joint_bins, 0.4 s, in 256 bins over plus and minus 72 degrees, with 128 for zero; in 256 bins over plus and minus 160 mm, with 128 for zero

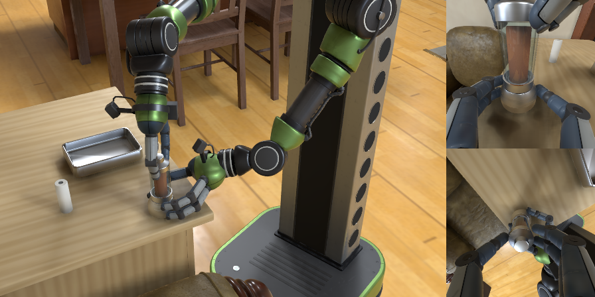R joints -23 12 80 12 -55 161, 563 1 117, -1 0 -100, -79 -61 0, 38, tips 0 -28 146, 12 27 146, -12 27 147. L joints -19 10 32 127 -47 -52, 558 -1 20, 94 -24 -23, -27 -96 -7, 47, tips 0 31 144, 12 -31 146, -12 -36 146. Torso joints 828. Base. Camera 1147 661 751, -63 -53 -57, -64 77 -1

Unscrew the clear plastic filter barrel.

128 128 128 128 128 128 35 128 146 123 128 119 124 128 118 125 128 128 128 128 128 128 66 128 128 128 128 128 128 128 128 128 128 128 128 128
